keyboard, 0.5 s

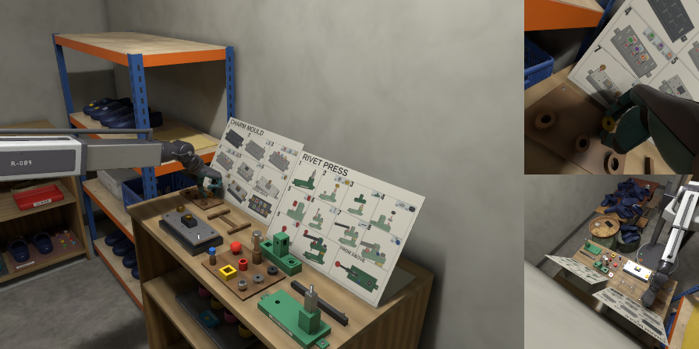R -192 678 1353, 0 100 0, 77 0 64, 24, tips 15 28 122, 24 68 123, 6 67 123, -9 32 78, -18 33 70. Base. Camera 704, 0 40 91, 100 -1 0

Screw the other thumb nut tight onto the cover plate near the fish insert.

> r23 s1 e1 x18 thumb 1 11 -3 index -1 -7 -1 middle -1 -7 -2 ring 0 -2 -6 little 2 -1 -7
